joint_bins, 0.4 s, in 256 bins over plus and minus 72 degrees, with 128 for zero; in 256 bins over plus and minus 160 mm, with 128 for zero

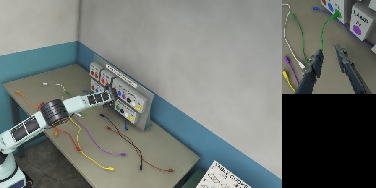R joints 47 42 52 79 9 58 -77, 649 24 111, 28 61 -74, 91 -41 1, 32. Torso joints 150. Base. Camera -176 -845 1072, 68 47 -57, 66 -72 20

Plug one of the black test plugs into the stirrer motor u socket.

118 150 127 90 120 162 110 60 128 128 128 128
